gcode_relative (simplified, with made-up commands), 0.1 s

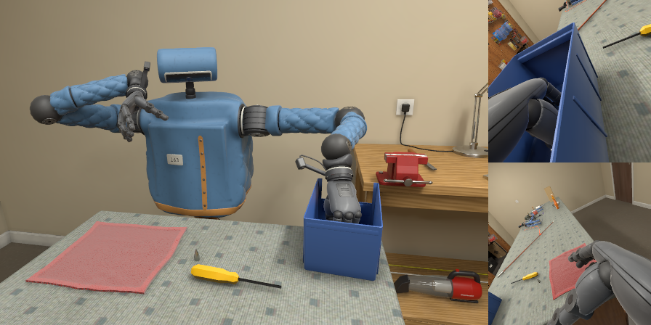R 385 -11 256, 32 77 -54, 88 -46 -14, 96, tips 17 -13 122, 29 106 123, 6 107 125, -18 107 121. L 543 520 20, 3 -10 -99, -94 -34 0, 2, tips 17 -33 124, 24 -58 125, 6 -45 63, -14 -43 56. Camera 1292 489 452, -92 -22 -31, -22 97 -3

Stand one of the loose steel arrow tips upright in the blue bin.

T2 G91 G1 X0.0 Y0.0 Z0.0 A0.0 B0.0 C0.0 S5.4
T2 M100 (thumb) -0.2 2.3 0.1
